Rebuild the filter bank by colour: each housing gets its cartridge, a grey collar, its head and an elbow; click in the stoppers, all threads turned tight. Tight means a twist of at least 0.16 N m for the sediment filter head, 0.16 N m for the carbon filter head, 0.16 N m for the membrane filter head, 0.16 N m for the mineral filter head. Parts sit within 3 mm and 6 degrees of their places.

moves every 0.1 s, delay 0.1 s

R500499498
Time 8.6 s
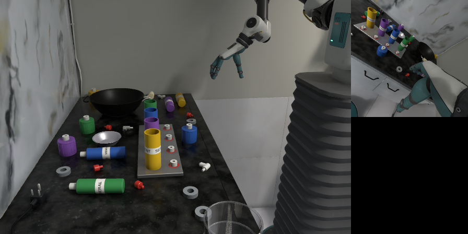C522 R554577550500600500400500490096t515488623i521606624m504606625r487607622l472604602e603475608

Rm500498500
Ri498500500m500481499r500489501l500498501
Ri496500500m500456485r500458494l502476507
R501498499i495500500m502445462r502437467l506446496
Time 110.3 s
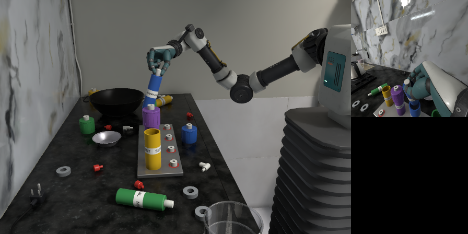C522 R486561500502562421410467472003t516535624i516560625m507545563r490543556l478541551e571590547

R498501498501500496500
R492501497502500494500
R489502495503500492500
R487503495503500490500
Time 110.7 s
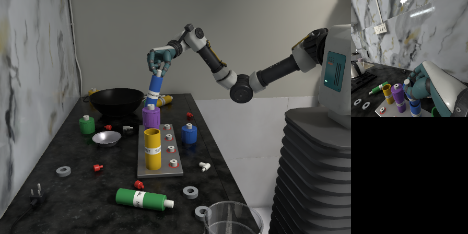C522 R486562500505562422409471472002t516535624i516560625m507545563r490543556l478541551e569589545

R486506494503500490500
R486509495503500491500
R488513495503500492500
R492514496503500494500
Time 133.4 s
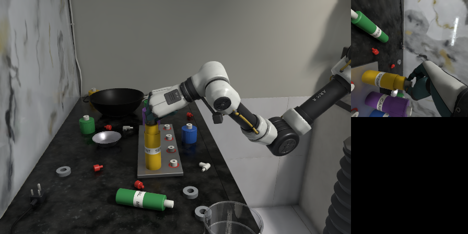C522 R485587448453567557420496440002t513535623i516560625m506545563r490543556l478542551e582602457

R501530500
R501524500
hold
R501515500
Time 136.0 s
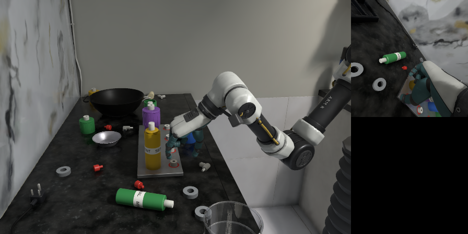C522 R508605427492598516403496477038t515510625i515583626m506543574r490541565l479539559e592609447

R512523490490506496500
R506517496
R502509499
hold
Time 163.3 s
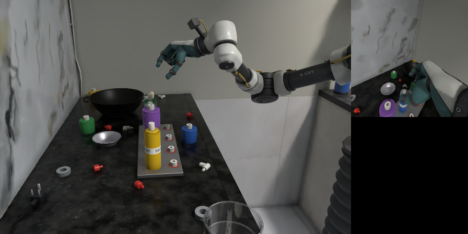C522 R493555483440580493447467578038t515510624i515583625m506543574r490541566l478539559e582577507

R515499441512465492500
R515507439512464492500
R516514438513463492500
R516521438513464491500
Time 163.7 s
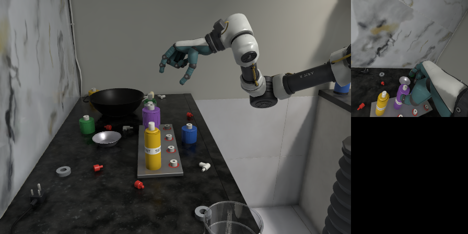C522 R500556460456588482415465539039t515509624i515583625m506543574r490540566l478540560e580581501

R516526440512465492500
R516532443512467492500
R516536447511468493500
R515541450510470493500
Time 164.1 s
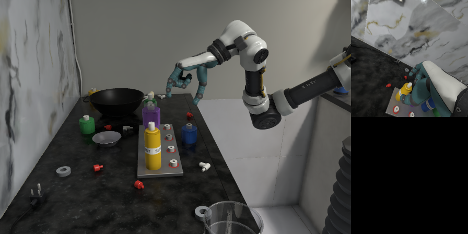C522 R507566437475595481405473488039t515509624i515583625m506543574r490540566l478540560e577593480

R514544453510472494500
R513548455510474494500
R513550458509476495500
R512552461508478495500
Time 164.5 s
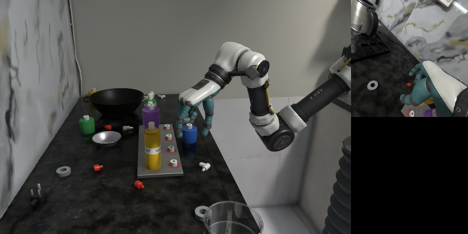C522 R514585418490599488415485449039t515509624i515583625m506543574r490540566l478540560e582602460

R512552464507479495500
R510548470506482496500
R508542477505486497500
R505533485503492499500
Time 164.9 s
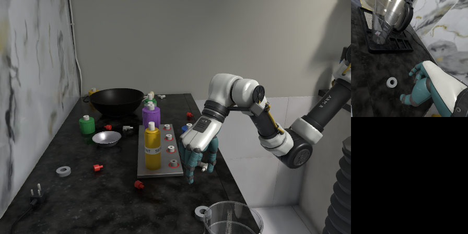C522 R518605404499600497433497426039t515510624i515583625m506543574r490540566l478540560e590608447

R503522493501496500500
R502510499
R501503500500500500500
hold
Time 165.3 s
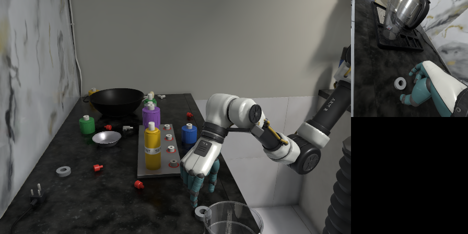C522 R519616400500600500439500421039t515510624i515583625m506543574r490540566l478540560e594611444

R501498499
hold
hold
hold
R502503497t500503500i500497500
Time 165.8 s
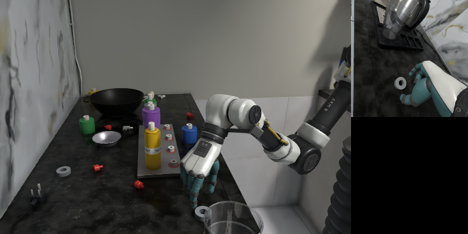C522 R519616400500600500439500421039t515510624i515583625m506543574r490540566l478540560e594611444

R502509495t500508500i500492500m500500498r500500498l501500499
R503516493t500503500i500497500m500501500r500500499l501500500
R503518493t500507500i500493500m500500498r500500498l500500499
R503516495t500503500m500500501r500500501l500500501
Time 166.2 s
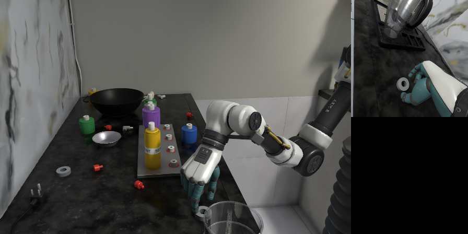C522 R520621398500600500439500421031t515515624i515578625m506544574r490540565l479540559e596611443

R502512497t500503500
R501506499t500503500i500496500
Rt500504500i500496500
Rt500504500i500496500
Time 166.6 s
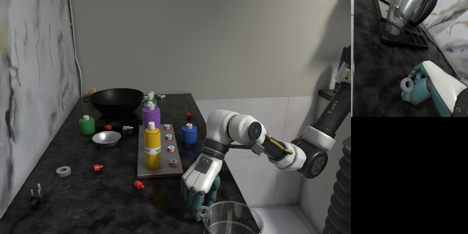C522 R520626397500600500439500421024t515518624i515573625m506543574r490540566l479539560e599613443

Rl500500499
Rt501508498i501491498m500500498r500500498l500500498
Rt501513497i502486497m500500497r500500497l500500497
Rm500500497r500500497l501500497
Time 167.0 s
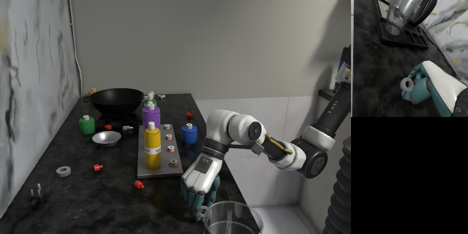C522 R520626398500600500439500421022t515520624i515572625m506543573r490540565l479540558e599613443

Rt501514498i501485497m500500497r500500497
R502497500m500500497r500500497l501501498
R502489500m500500497r500500497l500500498
R500478502500501501500t501514497i502486497m500500497r500500497l500500498
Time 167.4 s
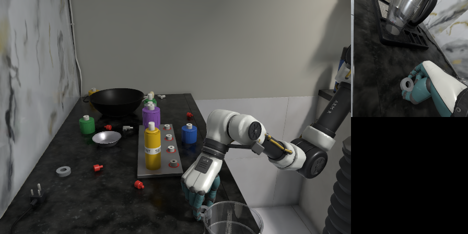C522 R520625398500600500439500421021t515520624i515571625m506544569r490540561l479540555e599613443

R497464508500504501500
R495455518500507501500m500500497r500501497l500501498
R491451532500512502500
R487452544500517503500
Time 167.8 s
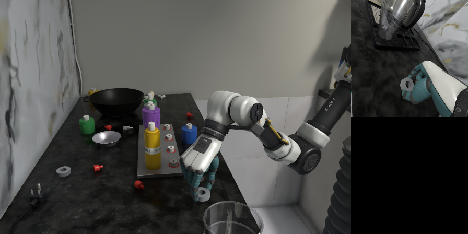C522 R518611403499600500433499425021t515521624i515571625m506544565r490540558l479541553e594610444

R485455551500520503500m500501498r499501499l500501498
R484458553500521503500
R484461555500522504500
R483464556500522504500t502514497m500501499r500502499
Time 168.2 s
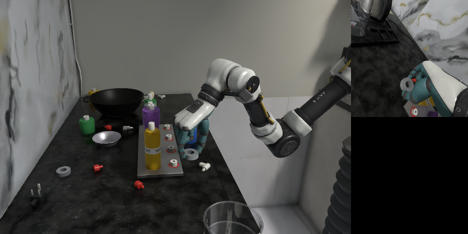C522 R511595423495600500416496446022t515521624i515571625m506544563r490541557l478542551e584604459

R483466557500522504500
R482468558500523504500
R482471560501524504500
R482475560501524504500
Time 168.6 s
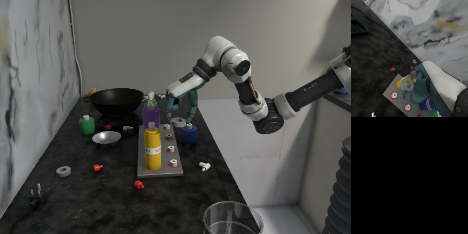C522 R503582446490599502404490475022t515521624i515571625m506545563r490543556l478542551e578594480

R481477562500524505500
R481480562500524505500
R481483564500525505500
R480486564500526504500
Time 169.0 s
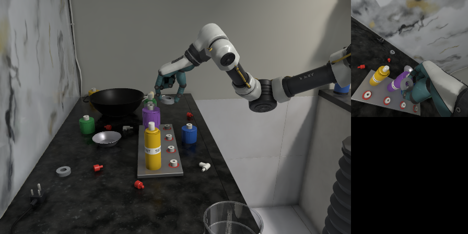C522 R494574471485599506401485508021t515521624i516570625m506545563r490543556l478542551e578582498

R480489564500526505500
R480494563500525505500
R480499564501525505500
R480505563501525504500
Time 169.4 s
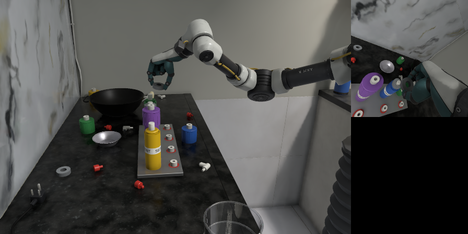C522 R485571497483598511412480542021t515521624i516570625m506545563r490543556l478542551e578574505

R483513554501522504500
R486519542501518503500
R492521525501510502500
R497519510500504501500
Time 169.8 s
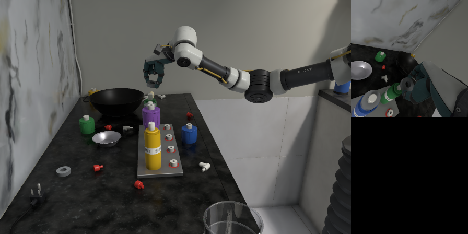C522 R478576518482597516428476565021t515521624i516570625m506545563r490543556l478542551e576574501

R501512501
hold
R502499498501500500500
hold
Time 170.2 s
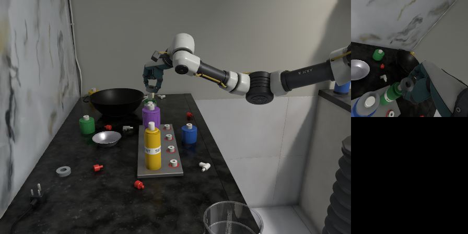C522 R477581520482597516429476566021t515521624i516570625m506545563r490543556l478542551e576576501

hold
hold
R501502499501500502500
R500506499
R500507499501500502500
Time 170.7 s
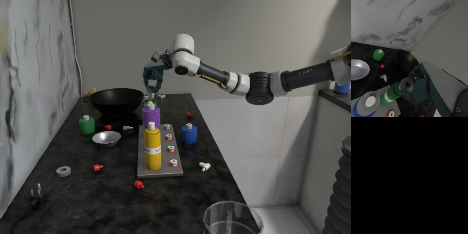C522 R477581519482597517429475566021t515521624i516570625m506545563r490543556l478542551e577576501

R501505499
R501503500
R500500501
R499499502
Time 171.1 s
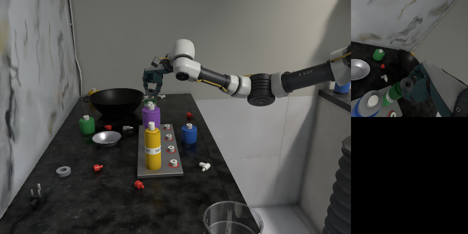C522 R476584519480596518430473566021t515521624i516570625m506545563r490543556l478542551e578578501

R499499502
R499500503496500496500
R499500503492500492500
R498501502490500490500
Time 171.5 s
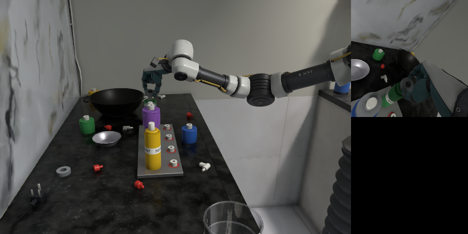C522 R476585520482597516429475566021t515521624i516570625m506545563r490543556l478542551e576577500

R499503501490500490500
R500505500492500492500
R501506500495500495500
R502506499
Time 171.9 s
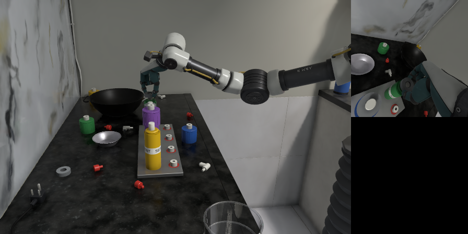C522 R475587521495600503427494568021t515521624i516570625m506545563r490543556l478542551e570572493

R502505499
R502504499
R502503499500500500500
hold
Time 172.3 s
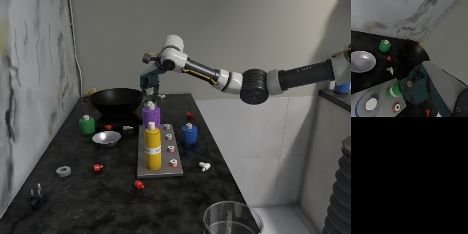C522 R475590521497600502427497568021t515521624i516570625m506545563r490543556l478542551e570572492

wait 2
R502499499t501507499i501493499
R502498499t500501500i500500501
Rt500498500i500502500
R502496500t500496500i500503500
R502490500500499500500t500491500i500509499m500499503r500499502l500499501
R503482499500497498500i500509499m500499506r500497503l501498505
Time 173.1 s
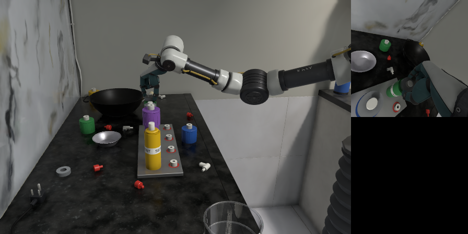C522 R475590520498600502427497568025t515519624i515573626m506545563r490543556l478542551e569572492

R508475497500490494500t500496500r500499505l500499504
R513474495499481490500i500502500m500500506r500499503l501498504
R517477495498474487500t500501500m500500505r500500502l501499504
R518483494498471485500t500495500i500505500m500499505r500500502l501499504
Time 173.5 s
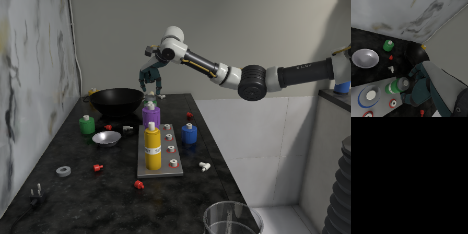C522 R477583520505600501418503558035t515512624i515581625m506544569r490541560l478540555e568568492

R519488493497469485500t500489500i500510500r500500502
R519492492497467487500r500500502
R520495492497467489500t500494500r500500502
R521497493496467491500r500500502
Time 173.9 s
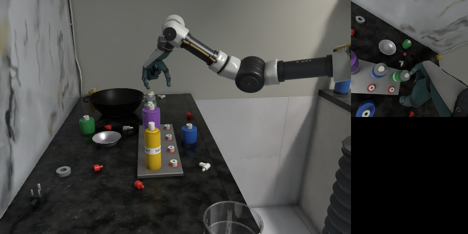C522 R485578517523597504404522520048t515503624i515590625m506543574r490541563l479539559e566561493

R521499492495467492500r500500502
R521501492495466493500
R520503491495466495500
R520504491494466497500
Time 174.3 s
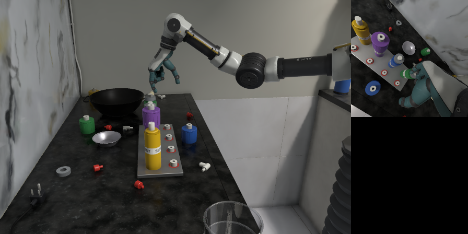C522 R492578515531594512409533474050t515501624i515591625m506543574r490541565l479539559e567559496

R520507491493466499500
R521509492492466500500
R520510492491467501500
R520511491491467502500
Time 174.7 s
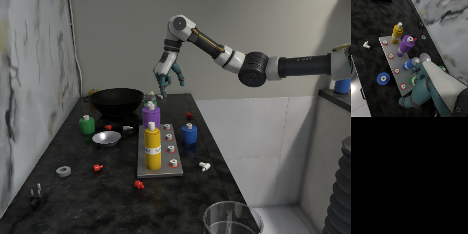C522 R499581512526595518433531433050t515501624i515591625m506543574r490541565l479539559e571559503

R520514490490467504500
R520517490490468505500
R520521491488469506500
R519524490488469507500
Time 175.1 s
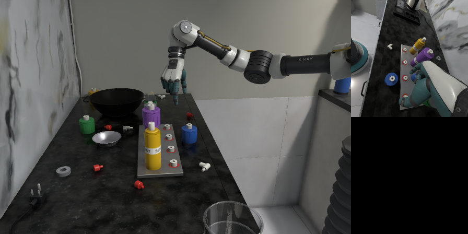C522 R506587509515598515469519407050t515501624i515591625m506543574r490541565l479539559e578559512

R517527491488472507500
R514528492490477507500
R510525495493485504500
R506519498497493502500
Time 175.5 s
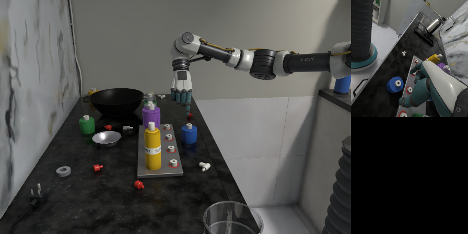C522 R511598505502600503506503400050t515501624i515591625m506543574r490541565l479539559e584558518

R503511498
hold
hold
hold
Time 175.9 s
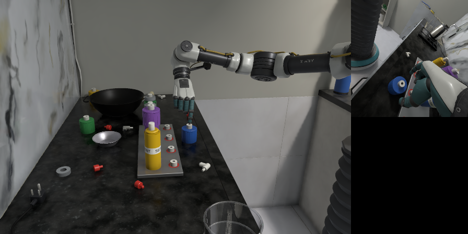C522 R512604504500600500513500401050t515501624i515591625m506543574r490541565l479539559e584560518

R505505498t501502500i500498500
R507513497t501507501i500493501m500500499
R507520497t500502500i500498500m500500501
R505522497t500505500i500495500m500500501
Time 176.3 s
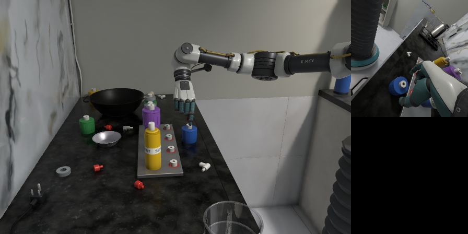C522 R513607504500600500513500401047t515504624i515589625m506543574r490541565l479539559e585560519

R504521497i500496500
R503517498t500504500i500495500
R502509499t500504500i500495500
Rt500504500i500495500
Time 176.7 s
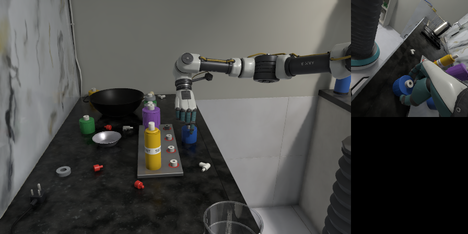C522 R514616503500600500512500401039t515508624i515583626m506543575r490541565l479539559e586563519

Rt500504500i500495500
Rt500501500i500498500
Rt500507499i500493499m500500498r500500499l500501499
Rt501513499i501488499m500500497r500500497l500500498
Rt501515499i501486498m500500497l501500497
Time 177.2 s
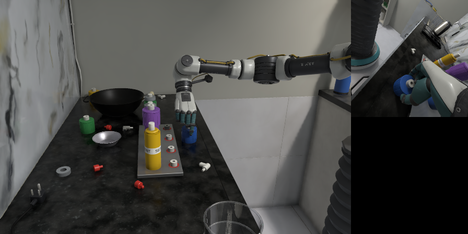C522 R514617503500600500512500401036t515511624i515580625m506543574r490541565l479539559e586564518

R502493499t501516499i502484498m500500497r500500497l501501497
R503484499i501484498m500500497r500500497l501501497
R500471499501503500500m500500497
R496459499504508499500m500500497r500500497l500500498
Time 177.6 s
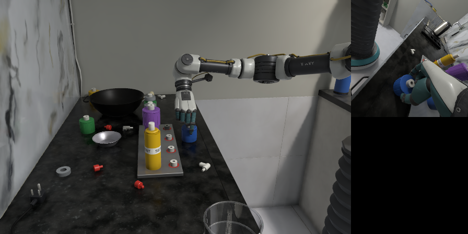C522 R514615503500600500512500401034t515512625i515579625m506543570r490541561l479540555e586562519

R489453498507516497500
R482453498510525496500t500516498m500500497r500501497l500500498
R477458496511531496500
R475463495511534497500m500500497l500501498
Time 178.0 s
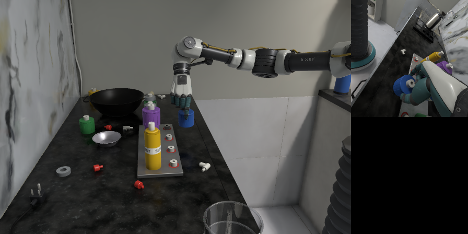C522 R510598503505600508492509401034t515512625i515579625m506543567r490541558l479540553e584558519

R474466495510535499500m500501498r499501499
R474468495508535500500
R475469495506536502500
R476472494504536504500
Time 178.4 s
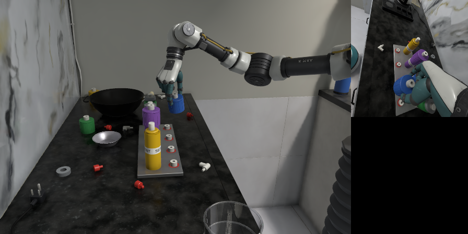C522 R499584502513598517449521417034t515512624i515579626m506544564r490542557l478541551e576562509

R477473495502536506500
R477474495500535507500
R478476495499534509500
R479479495497534510500
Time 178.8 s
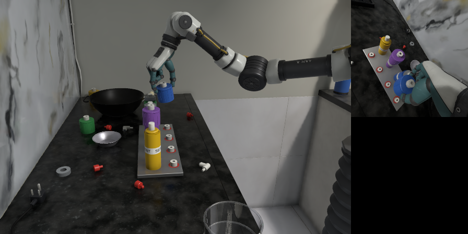C522 R489574500514598512414519452034t515512624i515579626m506544564r490542557l478541551e569562499

R481484496496533511500
R484491496495530511500
R489502497496523509500
R494511498497513505500
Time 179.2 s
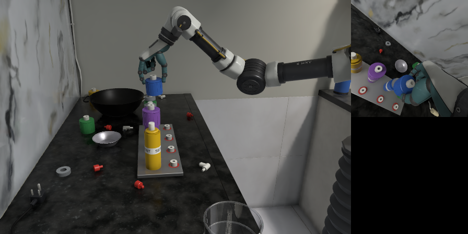C522 R480568498504600502400504494034t515512624i515579626m506544564r490542557l478541551e568564495

R499512499
R501506499500501501500
hold
hold
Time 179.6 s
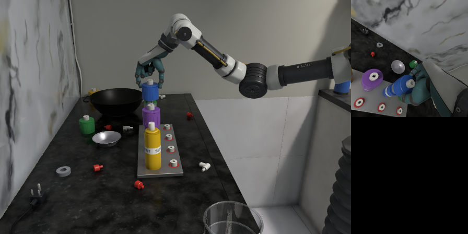C522 R478572497500600500400500506034t515512624i515579626m506544564r490542557l478541551e570568496

R502504499500499499500
R501510499
R503514499501499502500
R505514499501500505500
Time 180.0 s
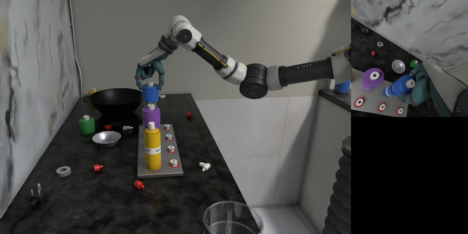C522 R478575497500600500400500505034t515512624i515579626m506544564r490542557l478541551e570569497

R507514500501500506500
R507513499500500506500
R505509499
R503505499
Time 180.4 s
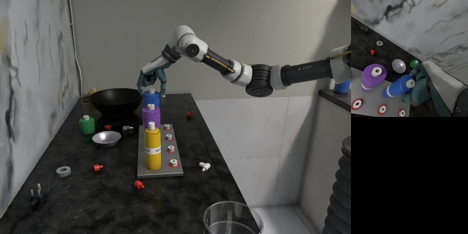C522 R479581497493600501400493505034t515512624i515579626m506544564r490542557l478541551e579570507

R500502499
R499501499
R498500500500500499500t499516498i502484498m500501499r500501499l500501500
R498500501500500498500
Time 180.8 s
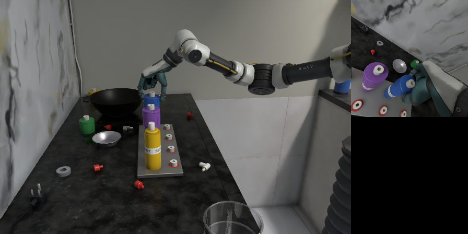C522 R479583497492600501400492505034t515512624i515579626m506544564r490542557l478541551e580570509

R497500501499500495500
R497501500499500493500
R499502498500500494500
R501503498501502497500
